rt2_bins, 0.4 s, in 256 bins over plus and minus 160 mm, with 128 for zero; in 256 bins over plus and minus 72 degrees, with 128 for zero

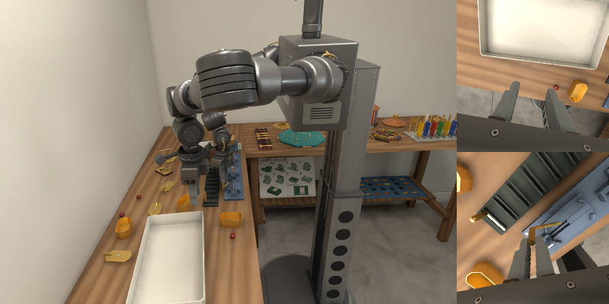R 373 -57 100, 0 0 -100, -48 -88 0, 9. L 441 340 284, 1 0 -100, 0 -100 0, 40. Base. Camera 318 1044 762, 3 -90 -43, -100 -1 -4

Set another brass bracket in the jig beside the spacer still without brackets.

0 104 122 127 128 129 167 255 128 128 128 128 128 128 163 128 128 128
